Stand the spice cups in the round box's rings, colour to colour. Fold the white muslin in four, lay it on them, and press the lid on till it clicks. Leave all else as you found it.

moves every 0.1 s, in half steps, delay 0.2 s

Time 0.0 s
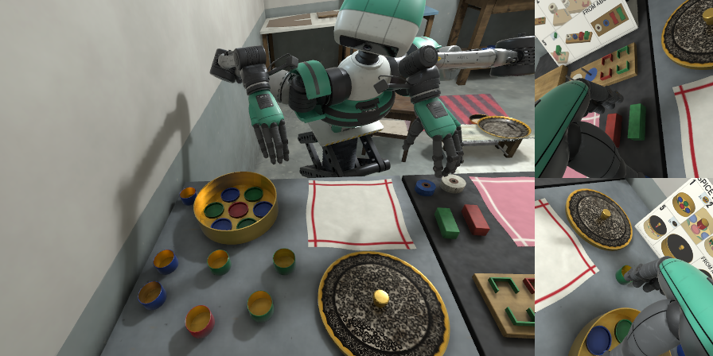C540 R492595396500600500528500404096t515488623i521606624m504606625r487607622l472604602e451570493 L578604380500600500472500596096t515512623i521394624m504394625r487393622l472396602e651570433

hold
R501496502 L500494500
R499486503e496492499 L501484502e497504499
R499474503e489480499 L499472503e494502500
R499462503497500499500e485466498 L499460504498500501500e493490504
R499454504e485454498 L499454504e492478509
R499446504e484448497 L499446503e491472511
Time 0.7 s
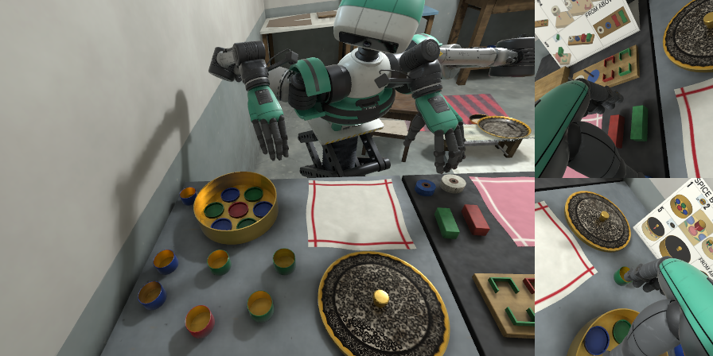C540 R491591396500600500528500404096t515488623i521606624m504606625r487607622l472604602e450569492 L578600380500600500472500596096t515512623i521394624m504394625r487393622l472396602e651570432

R501442502e485444492 L498444501e487468510
R502444499e486446494 L500446500499500498500e489466512
R501452497e488448495 L500452500e492466513
R500456500e490452495 L500456500e493466513
R500458500e491454497 L500458500e493468513
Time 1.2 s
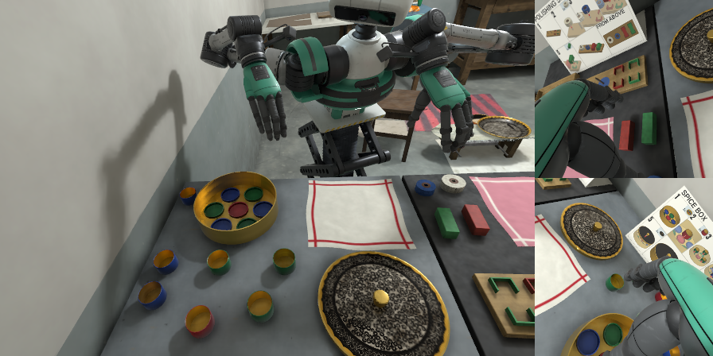C540 R491578397501600500528499404096t515488623i521606624m504606625r487607622l472604602e446556491 L578586381501600499473501596096t515512623i521394624m504394625r487393622l472396602e648563435

R500460500e491454499 L500460500e493468513
R500458500e491454497 L500458500e493468513
R500454500e491452497 L500456500e493466513
R500456500e491450497 L500456500e493464513
R500454500e492450496 L500454500e493464513
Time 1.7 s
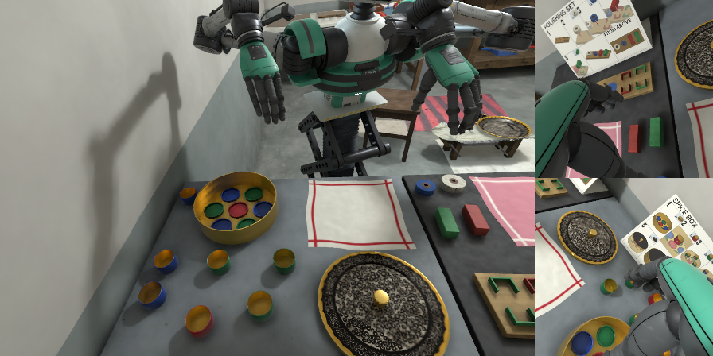C540 R491567397501600500528499404096t515488623i521606624m504606625r487607622l472604602e443544490 L578575380501600499473501596096t515512623i521394624m504394625r487393622l472396602e646555438

R502454499e492452494 L500454500e493466511
R502454499e492452494 L500456500e493466511
R502456499e494450495 L502456499e493466511
R499454498501500502500e494450495 L502456499e493466511
R499456498e494454495 L502458499e492470509
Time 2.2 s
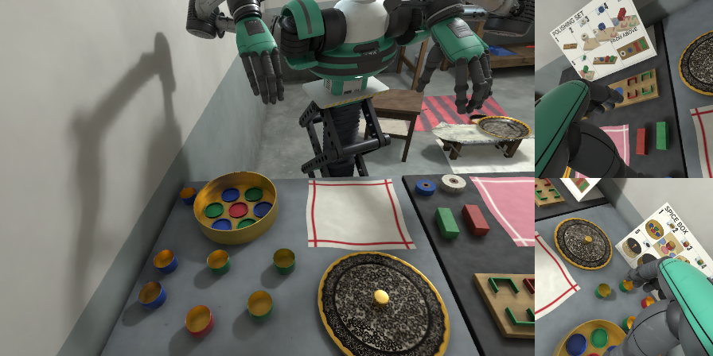C540 R491555396501600500528499404096t515488623i521606624m504606625r487607622l472604602e441532489 L578564380501600499473501596096t515512623i521394624m504394625r487393622l472396602e644546441

R500460500e495458497 L499460498501500502500e492472507
R502462499e495458497 L499462498e490476507
R499462498e496454499 L500464500e490476507
R499466498e496450501 L500468500e490478507
R500478500e498462501 L500480500e490492503
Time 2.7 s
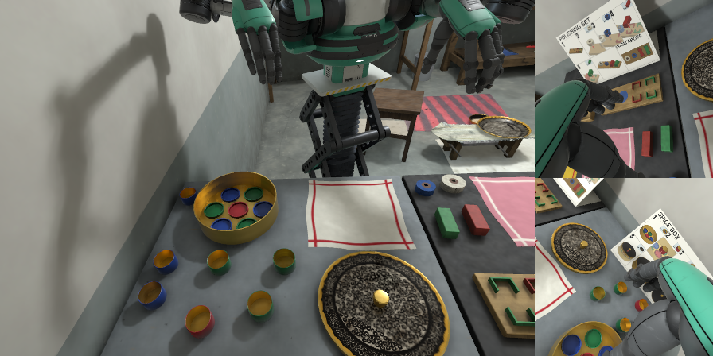C540 R491545396500600500528500404096t515488623i521606624m504606625r487607622l472604602e440521488 L578554380500600499473501596096t515512623i521394624m504394625r487393622l472396602e641538443

R502490499e500480500 L502490499e490506501
L502500499502500499500e493512498
R501498497500500500500 Le495504497
R500496500
hold
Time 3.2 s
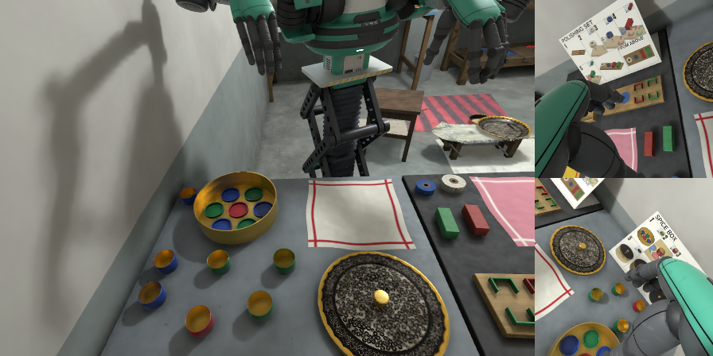C540 R492541396500600500528500404096t515488623i521606624m504606625r487607622l472604602e439513488 L578551380500600500473500596096t515512623i521394624m504394625r487393622l472396602e639537444

hold
hold
Rr500497501
Ri501500500m501500500r500476499l501488505
Ri502500500m502500500r501442481l505457504
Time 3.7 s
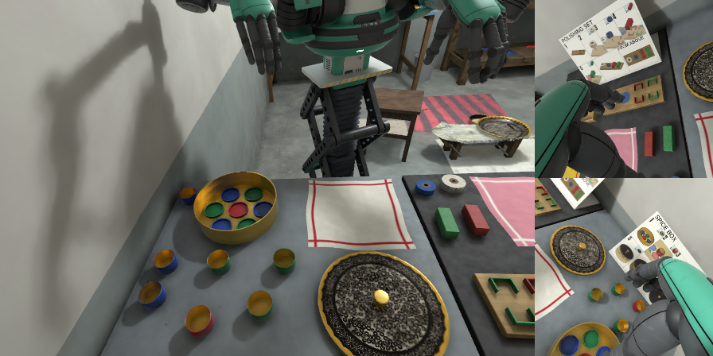C540 R491541396500600500528500404096t515488623i521606624m504606625r487607622l472604602e439514488 L578550380500600500473500596096t515512623i521394624m504394625r487393622l472396602e639537444

Ri502500500r502440455l507437480
Rr502462451l505450456
Rl503478458
Rr501499488
hold
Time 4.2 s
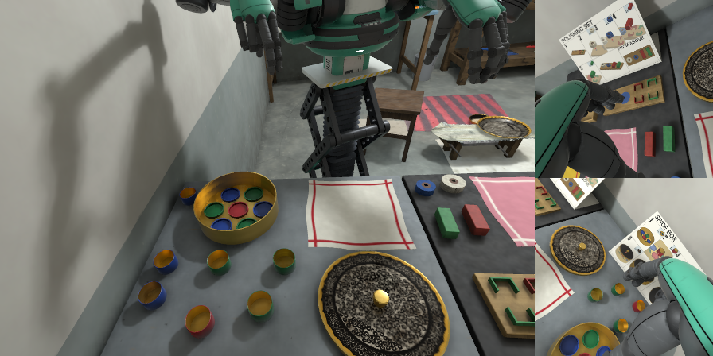C540 R491541396500600500528500404096t515488623i523606624m506606625r489540576l478538575e439514488 L578550380500600500473500596096t515512623i521394624m504394625r487393622l472396602e639537444

Rr501500498l501500498
R501498496r500500498l500500498
R503496489498498501500r500500498l500500498
R504492478496496501500r500500498l500500498
R506490467492494502500r500500498
R507486456490492501500
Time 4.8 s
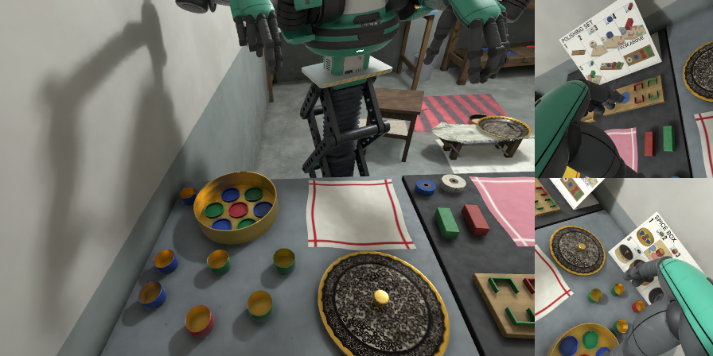C540 R492541395500600500529500404096t515488623i523606624m506606625r490540568l479538562e439514487 L578550380500600500473500596096t515512623i521394624m504394625r487393622l472396602e639537444

R511484446488492502500r500501499l500501499
R512484438486492502500
R515486428485492500500
R517486419484492497500
R519490412484492495500
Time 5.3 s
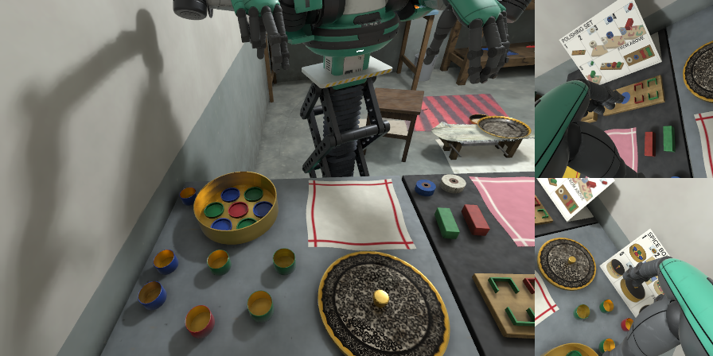C540 R494537383499600491535492407096t515488623i523606624m506606625r490540566l479539560e439517475 L578550380500600500473500596096t515512623i521394624m504394625r487393622l472396602e639537444

R518498409484494495500
R515506405485498492500
R509514401484500490500e533566423
R497522396484504490500e538574427
R474530389485512492500e548582431
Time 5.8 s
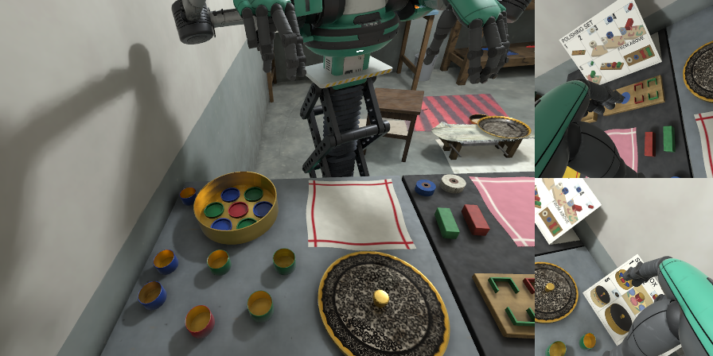C540 R498536361504598479539479410096t515488623i523606624m506606625r490540566l479539560e442530455 L578550380500600500473500596096t515512623i521394624m504394625r487393622l472396602e639537444

R438536383482520495500e555590441
R394552382482530502500e562592449
R352578393487540506500e565590461
R328608418495546512500e568584468
R329638449506546513500e568576477
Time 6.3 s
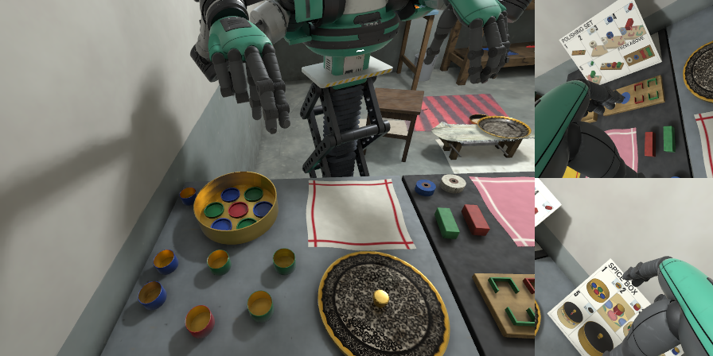C540 R487544332507594466527465410096t515488623i523606624m506606625r490540566l479539560e455551438 L578550380500600500473500596096t515512623i521394624m504394625r487393622l472396602e639536444

R352656477514544510500e568568483
R391660498518542505500e571560484
R432654511521538500500e572552484
R469640516520534496500e574542483
R498622515518530492500e572534484
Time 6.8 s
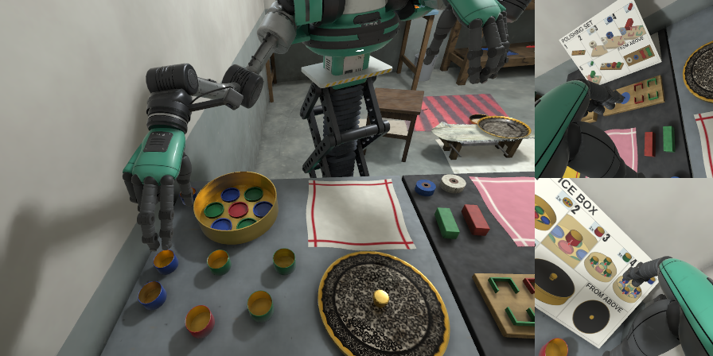C540 R449578320490596473493472404096t515488623i523606624m506606625r490540566l479539560e472569432 L578550380500600500473500596096t515512623i521394624m504394625r487393622l472396602e639536444

R517604516516528491500e571526486
R529590514514524491500e567520485
R535572512512520492500e561512487
R539560511512516492500e551508490
R537548510510514493500e544504493
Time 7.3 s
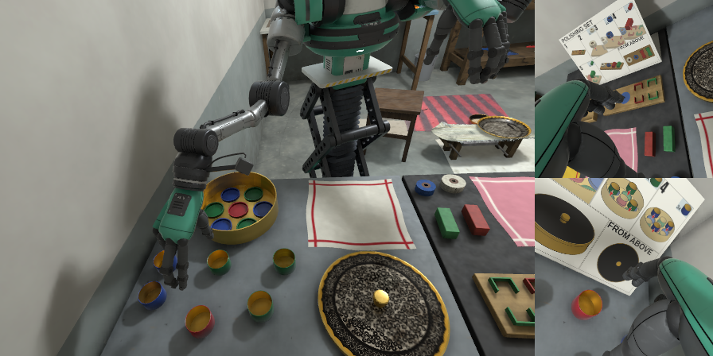C540 R448609324494599491468489406096t515488623i523606624m506606625r490540566l479539560e490577428 L578550380500600500473500596096t515512623i521394624m504394625r487393622l472396602e639536444

R531538507509510495500e534502494
R523526506505506496500e524500497
R514514504504504499500
hold
hold
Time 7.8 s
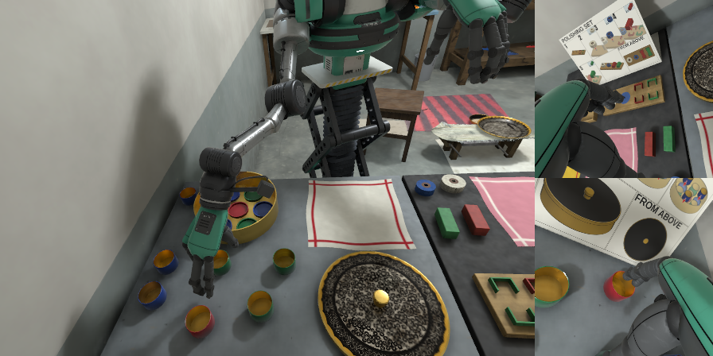C540 R456622327500600500458500409096t515488623i523606624m506606625r490540566l479539560e500579426 L578550380500600500473500596096t515512623i521394624m504394625r487393622l472396602e639537444

hold
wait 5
B502496500
B509486501
B518473503
B526463504
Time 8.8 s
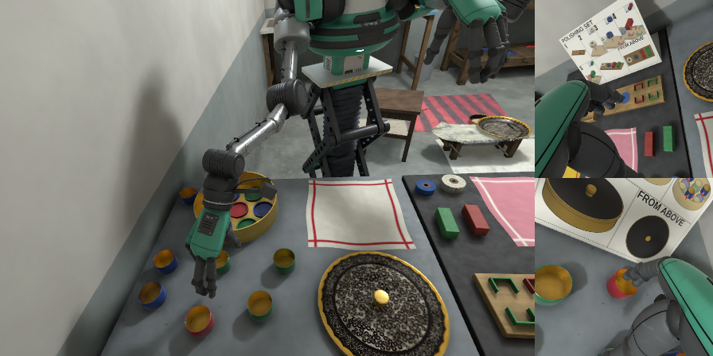C540 R457622327500600500457500410096t515488623i523606624m506606625r490540566l479539560e500578426 L578550380500600500473500596096t515512623i521394624m504394625r487393622l472396602e639536443

B528459504
B525462503
B518473502
hold
hold
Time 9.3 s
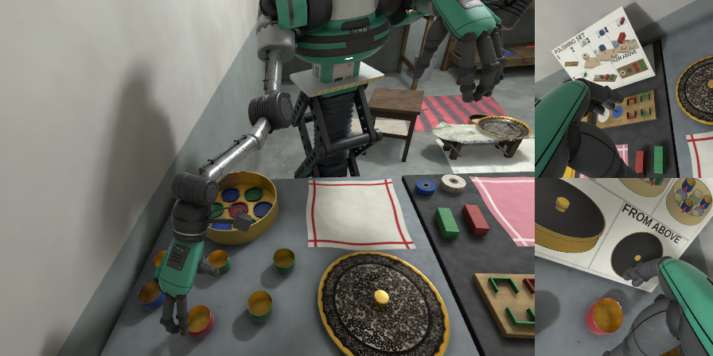C540 R445624309500600501458501409096t515488623i523606624m506606625r490540566l479539560e488578410 L565551363501600500472500596096t515512623i521394624m504394625r487393622l472396602e626537429

hold
R503494503498500501500
R494506495
hold
hold
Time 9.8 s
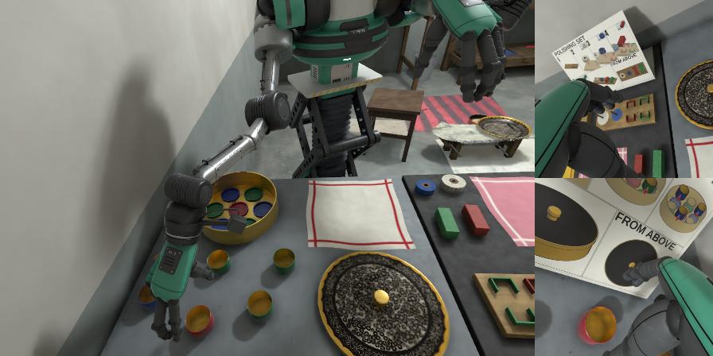C540 R445621308499600500458500409096t515488623i523606624m506606625r490540566l479539560e486578407 L565550363500600499471500596096t515512623i521394624m504394625r487393622l472396602e624536426

hold
R502498506i500498501
R495518506t500506501i500491501m500494500
R489542505t500511501i500486501m500488500
R489554505t500511501i501488500m500488500
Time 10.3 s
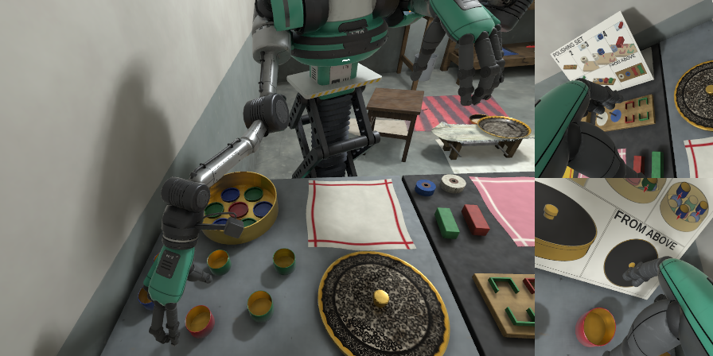C540 R444622307500600500458500409096t515488623i523605624m506606625r490540566l479539560e486579407 L564550362500600500471500596096t515512623i521394624m504394625r487393622l472396602e624536426

R495550504t500506500i501497500m500490500
R499528503t500506500i500498500
Rt500506501i500497500m500498500
R500498500t500519500i499489500m500493499r500500497l500500498
Rt500504500i500499500m500498500r499500500l501500500
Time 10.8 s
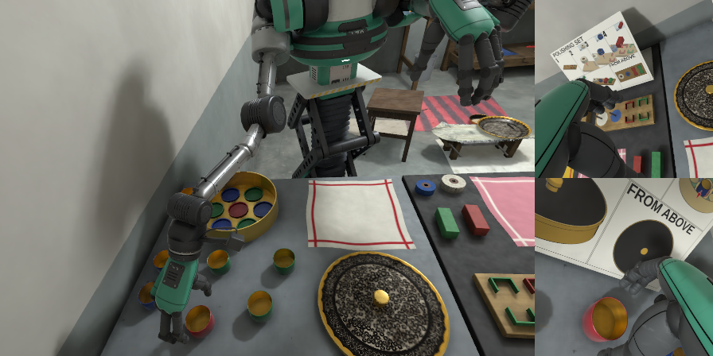C540 R442633308500600500458500409076t515500624i524592626m506591625r490540566l479539560e484580408 L564550361500600500471500596096t515512623i521394624m504394625r487393622l472396602e624536426

Rt500496499i500503500m500501500l500500501
R497510499t500497500i500497500m500497501r500500501l500500501
R497526497t500503500i500496500
R497540497t500505500
R497542497t500504500i500496500m500495500
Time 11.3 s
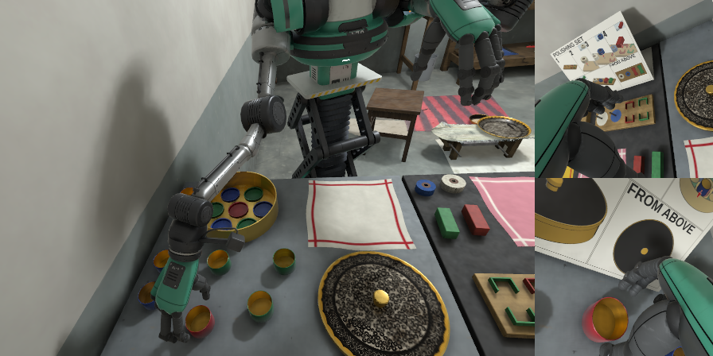C540 R442634308500600500458500409067t515506624i524588626m506589625r490540566l479539560e484579408 L564550361500600500471500596096t515512623i521394624m504394625r487393622l472396602e624536426

R498534501t500504500m501495500
R500516500i500496500m501495500
Rt500504500i500495500m500494500
Rt500504500i500495500m500494500
Rt500499500i500495500m500494500
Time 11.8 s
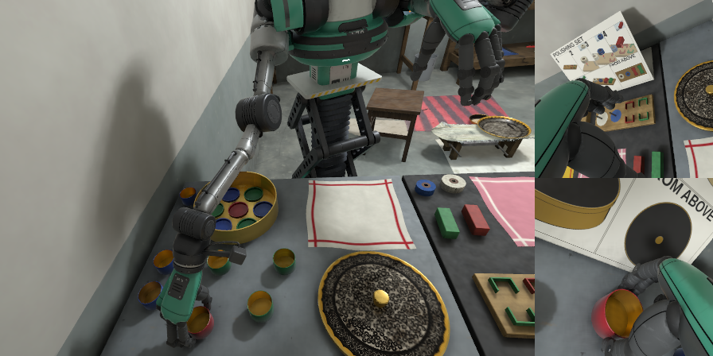C540 R441642308500600500458500409052t515513625i523580626m507580626r490540566l479539560e481577407 L564550361500600500471500596096t515512623i521394624m504394625r487393622l472396602e624536426

Rt500503499i500499499m500499499
Rt500509499i500498499m500498498r500500498l500500498
Rt501515498i500497499m500497498r500500497l501500497
Rt501513499i500495500m500495499r500500497
Ri499494500m500493499r500500497l501501497
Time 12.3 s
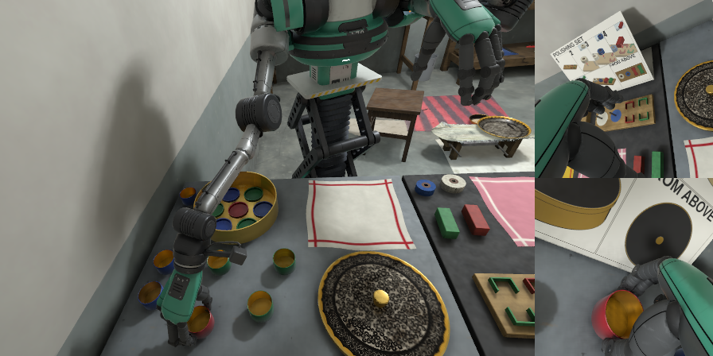C540 R441642308500600500458500409049t515513624i524577625m506577625r490540565l478539559e481577407 L564550361500600500471500596096t515512623i521394624m504394625r487393622l472396602e624536426

Rr500500497
R500496500i499493499r500500497l500500498
R500476500r500500497l500500498
R501450502
R499420504i500495499r500501497l500501498
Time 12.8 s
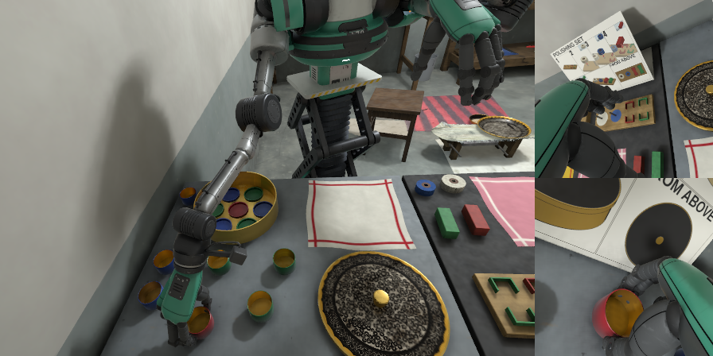C540 R441642308500600500458500409047t515515624i523577626m507576625r490540561l479540555e481577407 L564550361500600500471500596096t515512623i521394624m504394625r487393622l472396602e624536426

R502406512
R509418541
R515446575r499501499l500501499
R519478601e512576584
R519496609e482576604
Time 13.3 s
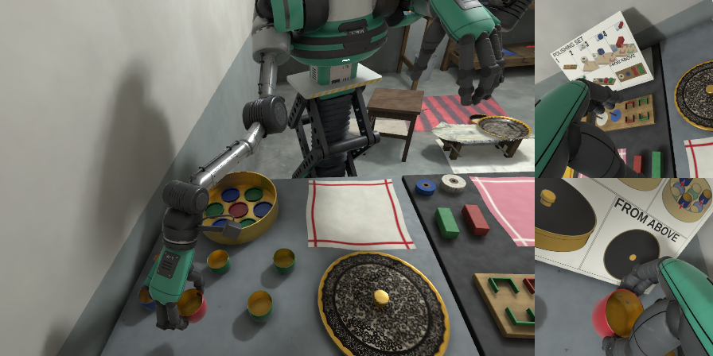C540 R442624311499600499458499409047t515515624i524577625m507576625r490541557l479541552e486582410 L564550361500600500471500596096t515512623i521394624m504394625r487393622l472396602e624536426

R520506611r500501499l500500499e461568617
R520508611501500497500e453552619
R521506609e457538618
R522506610e462526619
R522506610e462514619
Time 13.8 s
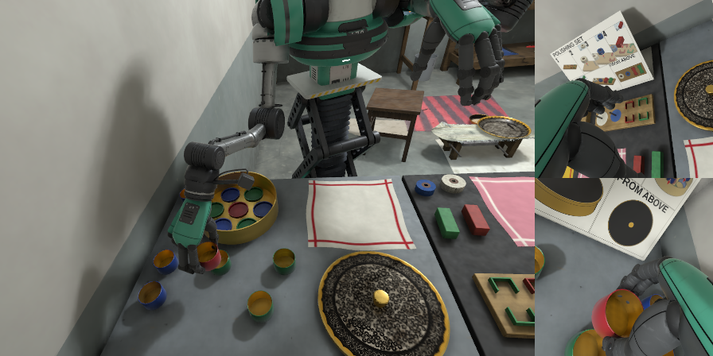C540 R447622337499600499458499409047t515515624i524577625m507576625r490542556l478542551e483599435 L564550361500600500471500596096t515512623i521394624m504394625r487393622l472396602e624537426

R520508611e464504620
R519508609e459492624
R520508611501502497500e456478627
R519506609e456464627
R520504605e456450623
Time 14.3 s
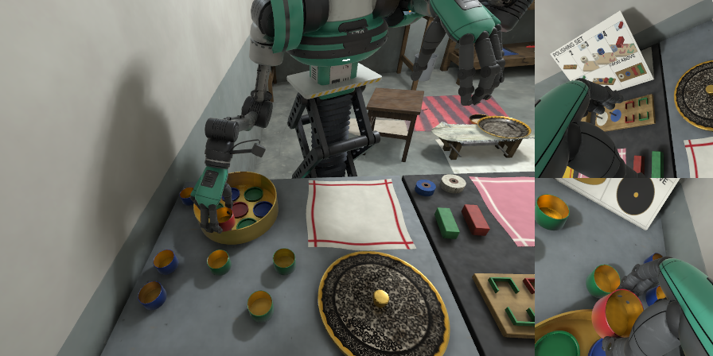C540 R452623364499600499458499409047t515515624i524577625m507576625r490542556l478542551e474602466 L564550361500600500471500596096t515512623i521394624m504394625r487393622l472396602e624536426

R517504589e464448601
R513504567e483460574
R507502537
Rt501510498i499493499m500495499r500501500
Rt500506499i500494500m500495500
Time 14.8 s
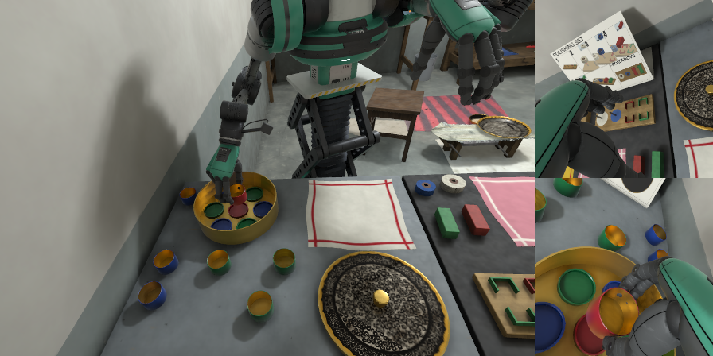C540 R457624387500600499458499409040t515519624i524576625m507572624r490542556l478542551e465592493 L564550362500600500471500596096t515512623i521394624m504394625r487393622l472396602e624536426

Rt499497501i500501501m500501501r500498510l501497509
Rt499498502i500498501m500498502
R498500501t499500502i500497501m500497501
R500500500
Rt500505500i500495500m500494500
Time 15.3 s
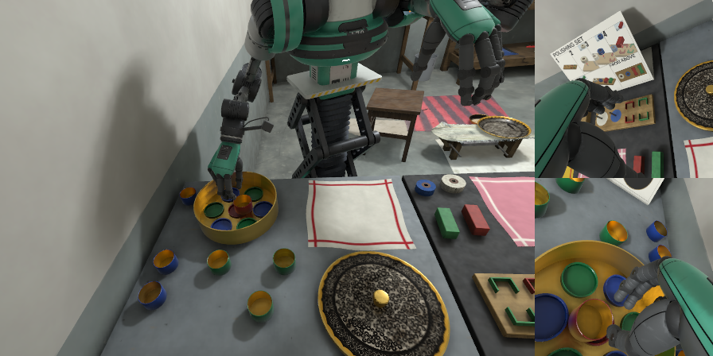C540 R457624389500600499458500409029t515526624i523570625m507568625r490541563l479539558e465591495 L564550361500600500471500596096t515512623i521394624m504394625r487393622l472396602e624536426

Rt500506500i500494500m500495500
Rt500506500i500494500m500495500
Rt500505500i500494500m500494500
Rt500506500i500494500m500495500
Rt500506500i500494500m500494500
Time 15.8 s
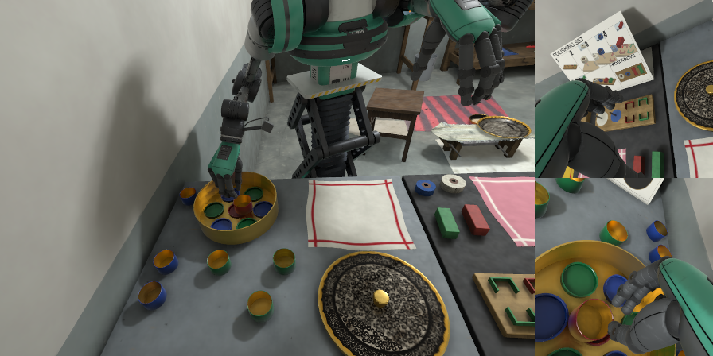C540 R457624389500600500458500409014t515532625i523561626m507560625r490541566l479539560e465591495 L564550361500600500471500596096t515512623i521394624m504394625r487393622l472396602e624536426

Rt500506500i500494500m500494500
Rt500500499i500498500m500502500
Rt500492499i500508499m500510499
Rt500486500i500514500m500516500
Rt500482500i500517500m500517500
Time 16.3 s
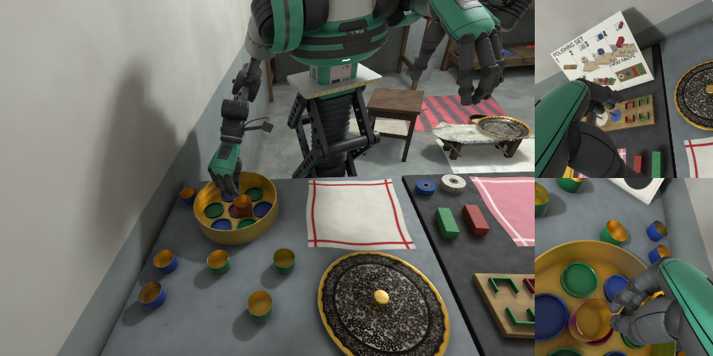C540 R457624389500600500458500409000t515540625i524553626m507553626r490541566l479539560e465591495 L564550361500600500471500596096t515512623i521394624m504394625r487393622l472396602e624536426

Rt500481500i500519500m500517500
Rt500481500i500519500m500518500
Rt500482500i500519500m500518500
hold
hold
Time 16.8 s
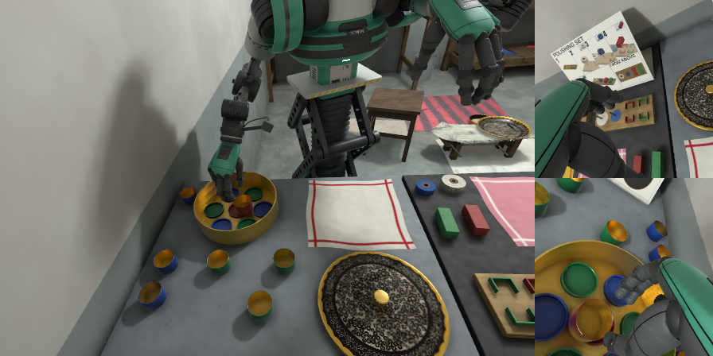C540 R457624389500600500458500409048t515515624i524578626m507578625r490541566l479539560e465591495 L564550361500600500471500596096t515512623i521394624m504394625r487393622l472396602e624536426

hold
hold
hold
R504520499t500502500m500498500e490494501
R509542495t500505500i500497500m500495500e490494501
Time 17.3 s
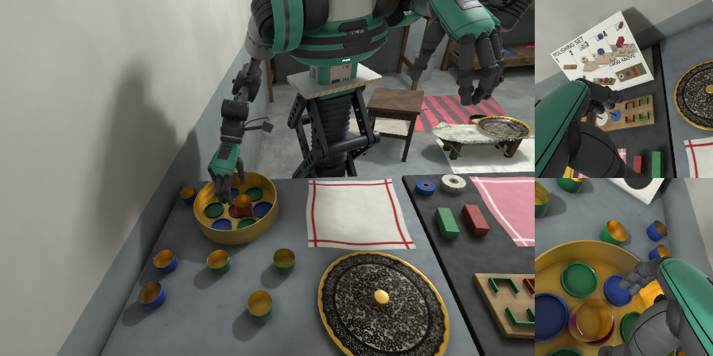C540 R457624389500600500458500409072t515503624i524590626m507590625r490541566l479539560e465591495 L564550361500600500471500596096t515512623i521394624m504394625r487393622l472396602e624536426

R511558495t500505500e489494499
R511558495500500500500t500505500i500497500m500495500e499500498
R508554498t500505500i500496500m500495500
R504546499m500495500
R502528499t500504500i500496500m500495500
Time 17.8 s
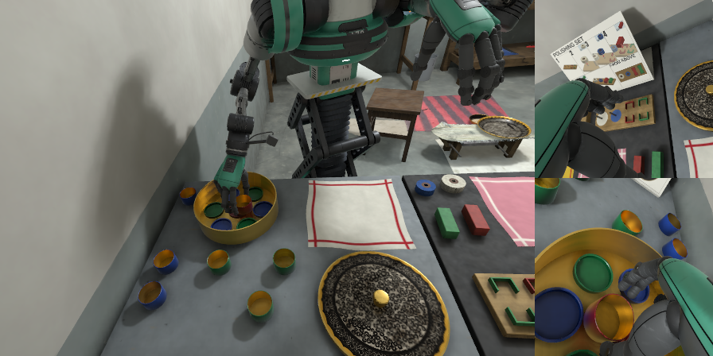C540 R459635388500600500458500409062t515509624i524587626m507585625r490541566l479539560e464591495 L564550361500600500471500596096t515512623i521394624m504394625r487393622l472396602e624536426

Rt500504500i500496500m500495500
Rt500504500i500496500m500495501
Rt500504500i500496500
Rt500504500i500495500m500495500
Rt499499500i500495500m500495500
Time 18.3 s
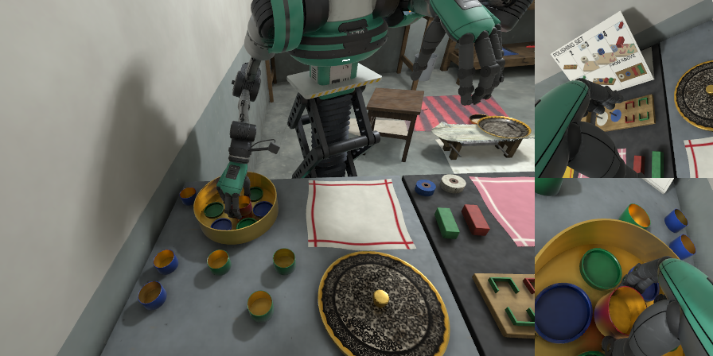C540 R460640387500600499458499409051t515514624i523581626m506578625r490541566l479539560e465591495 L564550362500600500471500596096t515512623i521394624m504394625r487393622l472396602e624536426

Rt499500500i500499500m500499500
Rt500505499i500499499m500498499l500501499
Rt501511499i500498499m500497499r500500497l500501498
Rt501513498i500495499m500495499l501500497
Rr500500497l501501497
R499492503i499494500m500494500r500500497
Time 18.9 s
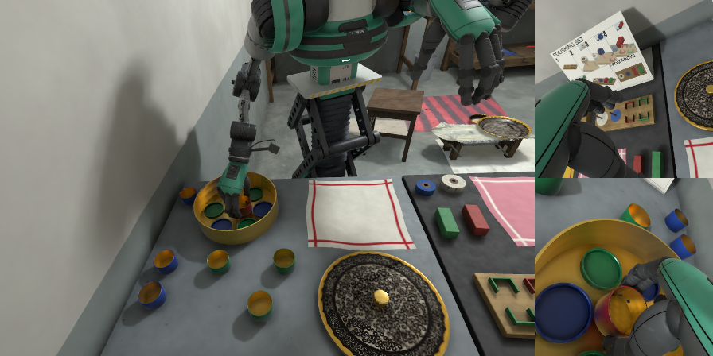C540 R460640388500600499458499409047t515516624i524578625m506577625r490541564l478539558e465591495 L564550361500600500471500596096t515512623i521394624m504394625r487393622l472396602e624537426

R499472503t501511499l501500498
R498444501m500494499r500500497l500500498
R497420499l500500498
R494426500r500501497l500500498
R484454503
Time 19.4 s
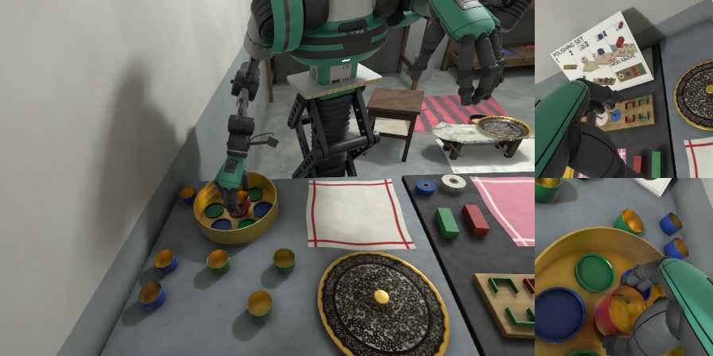C540 R459633388500600500458500409046t515516624i524578626m506576625r490541560l479540554e464591495 L564550361500600500471500596096t515512623i521394624m504394625r487393622l472396602e624537426

R481484506r500501498l500501498
R489496504
Rr500501498
hold
hold
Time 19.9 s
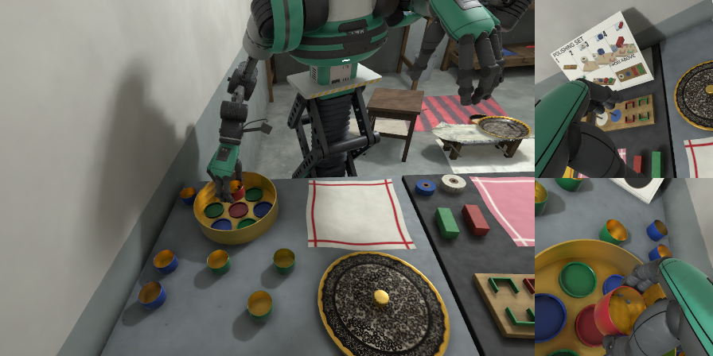C540 R457625388500600500458500409046t515516624i524578626m506576625r490542557l478541552e461589495 L564550361500600500471500596096t515512623i521394624m504394625r487393622l472396602e624536426

hold
hold
R500500500
hold
R501500502
R501500502
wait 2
R497526503
R495554506
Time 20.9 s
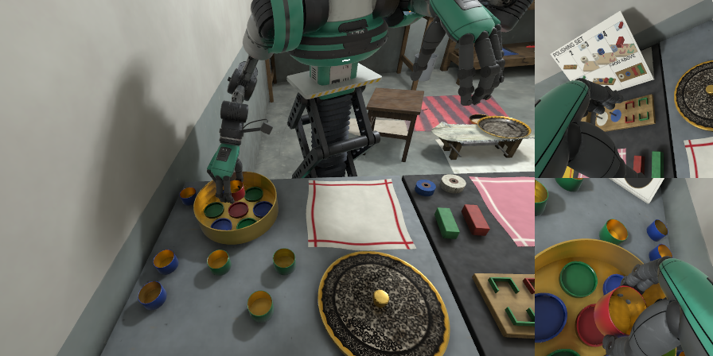C540 R457625389500600500458500409046t515516624i524578626m506576625r490542556l478541552e461589495 L564550361500600500471500596096t515512623i521394624m504394625r487393622l472396602e624536426

R497572505
R499568503e510502505
R501554502
R501538502
R501520502
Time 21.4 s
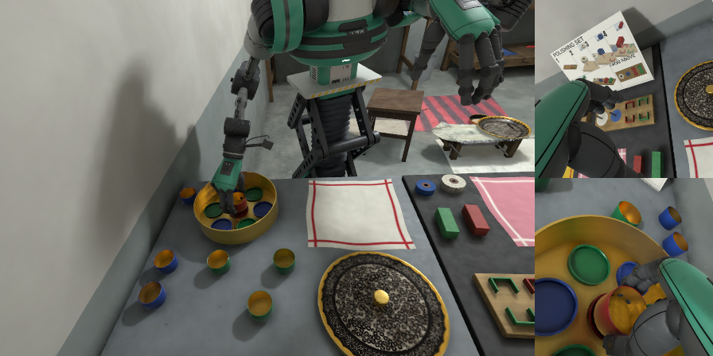C540 R456639389500600500458500409046t515516624i524578626m506576625r490542556l478541552e464590497 L564550361500600500471500596096t515512623i521394624m504394625r487393622l472396602e624536426

R501520502
hold
hold
hold
R501508504
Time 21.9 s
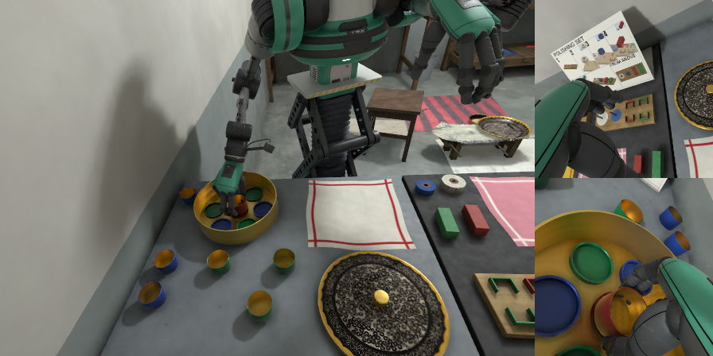C540 R456640389499600497458497409046t515515625i523577625m506575625r490542556l478541552e465590497 L564550362500600500471500596096t515512623i521394624m504394625r487393622l472396602e624536426

R501500504
R499492503
R500486500
R500486500
hold
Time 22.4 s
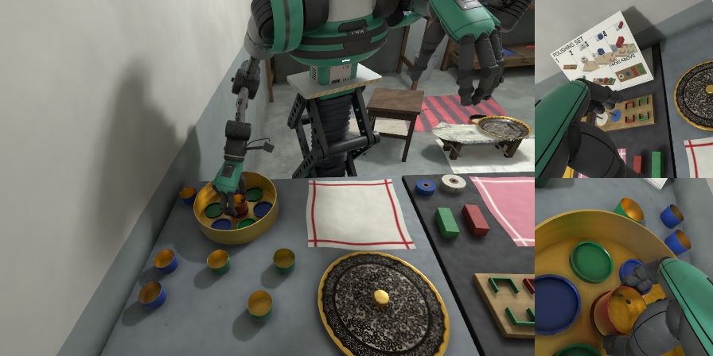C540 R456639389500600499458499409046t515516624i523578626m506576625r490542556l478541552e465590497 L564550361500600500471500596096t515512623i521394624m504394625r487393622l472396602e624537426

hold
hold
hold
R500506500
R500514500
R500520500
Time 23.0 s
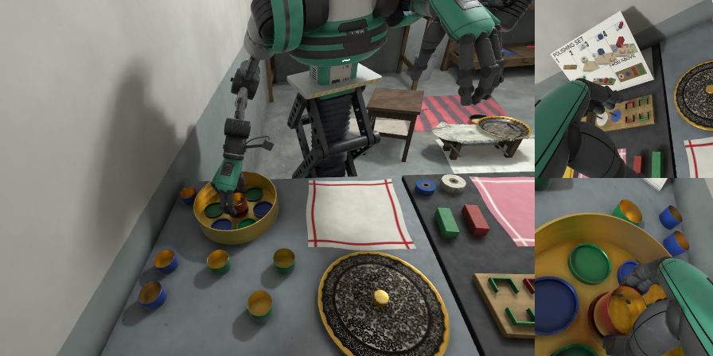C540 R456638389500600500458500409046t515516624i523578626m506576625r490542556l478541552e464590497 L564550361500600500471500596096t515512623i521394624m504394625r487393622l472396602e624536426

R500520500
R499518503
R499518503
hold
hold
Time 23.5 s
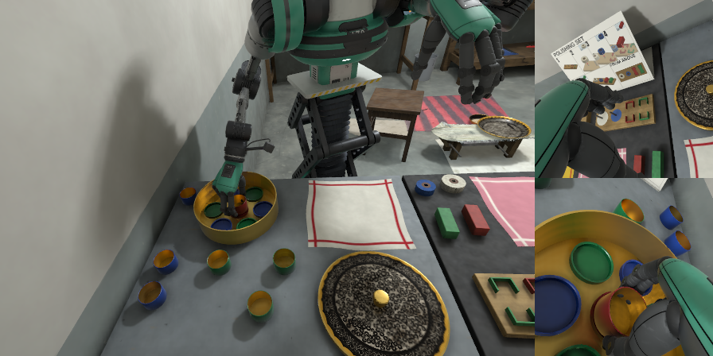C540 R456640389499600498458498409046t515516625i523577625m506575625r490542556l478541552e465590497 L564550362500600500471500596096t515512623i521394624m504394625r487393622l472396602e624536426

hold
R499508503
R499498503
R498490501
R498484501
hold
